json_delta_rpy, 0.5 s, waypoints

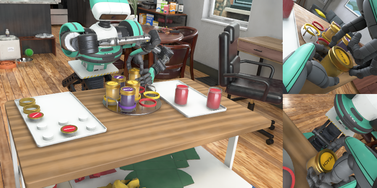R 420 -1 102, -1 1 -100, -99 -16 1, 67, tips 16 5 124, 24 87 125, 6 87 126, -10 41 66, -21 39 59. L 421 1 53, -32 -91 -25, -94 33 -1, 60, tips 15 -10 125, 21 -84 125, 5 -85 125, -13 -85 122, -27 -80 109. Base. Camera 1612 -965 580, -71 60 -37, 63 77 6

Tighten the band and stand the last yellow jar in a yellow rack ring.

{"right": {"position": {"x": 0.6, "y": 0.0, "z": -0.4}, "rotation": {"roll": -0.3, "pitch": -0.2, "yaw": 0.2}, "grip": 0.53, "thumb": {"thumb_x": 0.1, "thumb_y": 19.8, "thumb_z": -0.9}, "index": {"index_x": -0.8, "index_y": -9.4, "index_z": -0.1}, "middle": {"middle_x": 0.0, "middle_y": -8.2, "middle_z": -1.7}, "ring": {"ring_x": 0.0, "ring_y": 0.0, "ring_z": -5.3}, "little": {"little_x": 1.0, "little_y": 1.0, "little_z": -4.7}}, "left": {"position": {"x": -0.1, "y": 0.2, "z": -0.3}, "rotation": {"roll": -0.2, "pitch": 0.2, "yaw": 0.0}, "grip": 0.47, "thumb": {"thumb_x": 1.5, "thumb_y": -40.1, "thumb_z": -9.9}, "index": {"index_x": -0.5, "index_y": 22.9, "index_z": -3.6}, "middle": {"middle_x": -0.1, "middle_y": 13.4, "middle_z": -2.2}, "ring": {"ring_x": 0.3, "ring_y": 5.9, "ring_z": -0.2}, "little": {"little_x": -1.5, "little_y": 0.4, "little_z": 0.2}}}
